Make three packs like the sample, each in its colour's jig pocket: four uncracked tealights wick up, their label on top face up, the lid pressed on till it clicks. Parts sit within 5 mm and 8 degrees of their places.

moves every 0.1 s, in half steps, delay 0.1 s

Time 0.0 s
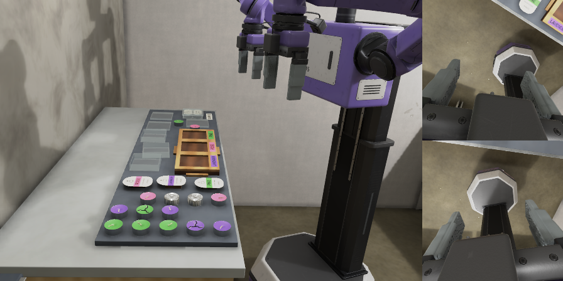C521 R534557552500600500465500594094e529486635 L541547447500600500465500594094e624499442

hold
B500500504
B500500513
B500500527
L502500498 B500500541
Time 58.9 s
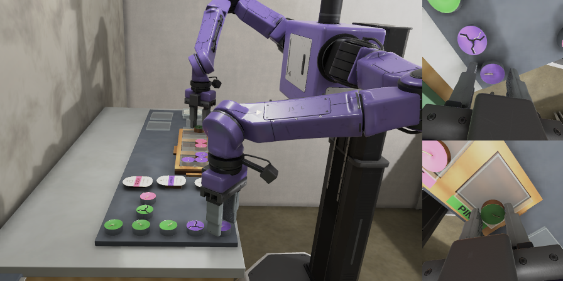C521 R494604548500600500411500546036e515497611 L511610411500600500557500582046e592535398

R506502506
hold
hold
hold
R500500500500500500510 L500500500500500500486
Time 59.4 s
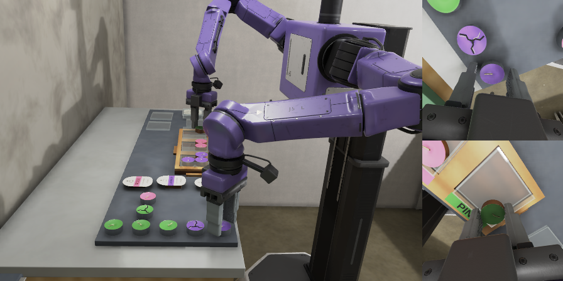C521 R495604549500600500411500546036e515497611 L511610411500600500557500582046e592535398

R500500500500500500507
hold
hold
R500486500 L500486500
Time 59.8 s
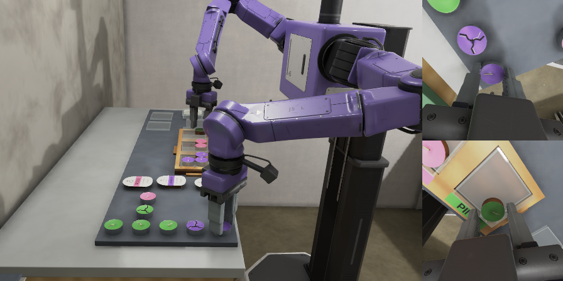C521 R495604549500600500411500546043e515497611 L511610411500600500557500582035e592535398

R500462500 L500462500
R481450513500494500500 L495440518
R446460534500482500500e510508545 L488428547
R411480556500470500500e502534554 L478438585
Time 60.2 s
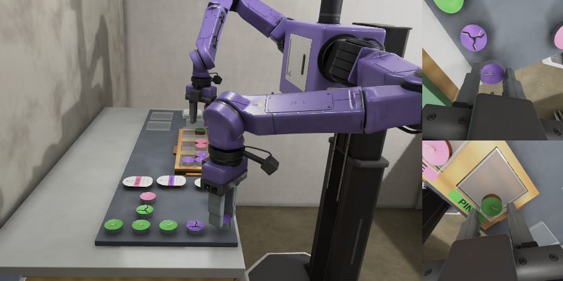C521 R494599549500600500410500544043e517495613 L511604412500600500557500582035e593535398

R389494571500462500500e495550556 L467460617
R378500577500460500540e494552548 L460482636
R374500578500460500540e490550536 L459494644
R378504577500460500540e487552525 L461498646
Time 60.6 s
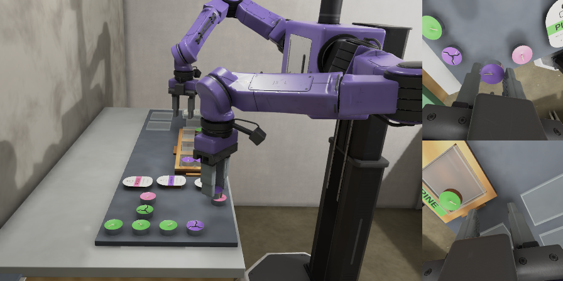C521 R474597561500600499403500523076e516503623 L505597432500600499557500582035e581531398

R380514575502460500519e483554513 L463500646
R399532563502462502500 L461500648
R428550547502464502500 L459500650e376478544
R459550526500472502500 L459500650
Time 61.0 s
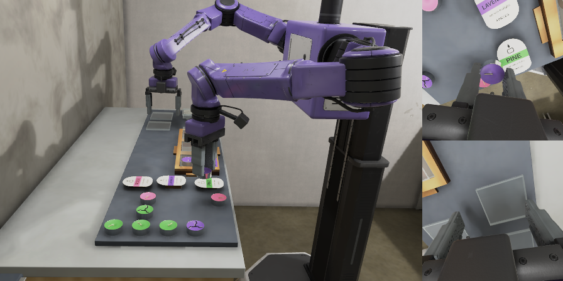C521 R459600571501600500400501505094e514509624 L500597453501600499557500582035e567528401

R481534511 L461500650
L461502648
L461502646e388486587
L464506634e402494588
